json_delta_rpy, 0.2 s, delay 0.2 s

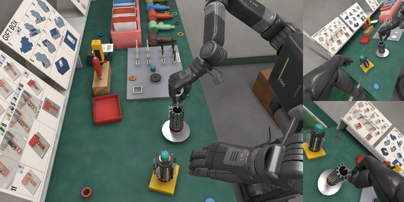R 484 -12 168, 10 2 -99, 98 15 10, 0, tips 16 37 125, 16 54 126, 6 45 63, -10 43 56, -22 42 51. L 436 352 333, -9 -15 -98, -86 50 0, 96, tips 15 12 123, 21 -106 124, 4 -106 125, -13 -107 122, -28 -104 102. Base. Camera 594 593 840, -1 -67 -74, -100 6 -3

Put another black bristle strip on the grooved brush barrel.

{"right": {"grip": 0.10, "thumb": {"thumb_x": -0.1, "thumb_y": -3.1, "thumb_z": 0.0}, "index": {"index_x": -0.5, "index_y": 4.6, "index_z": -0.1}, "middle": {"middle_x": 0.0, "middle_y": 0.8, "middle_z": 4.6}, "ring": {"ring_x": 0.2, "ring_y": -1.9, "ring_z": 4.5}, "little": {"little_x": 0.0, "little_y": -1.6, "little_z": 3.1}}, "left": {"position": {"x": 0.1, "y": -0.3, "z": 0.0}}}
